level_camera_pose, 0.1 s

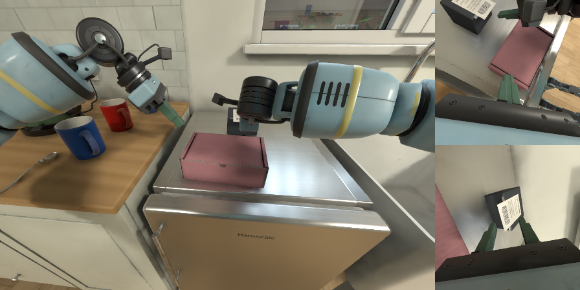R 92 211 478, 7 53 84, 4 -85 53, 48. L -103 182 375, 56 82 11, 19 0 -98, 0. Base. Camera 321, 0 57 82, 100 0 0
R523553370507553584504415553048 L474546344556582511519500402000 B500500500

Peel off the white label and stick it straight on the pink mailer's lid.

R524555373508553584504415553048 L474546344556582510518500402000
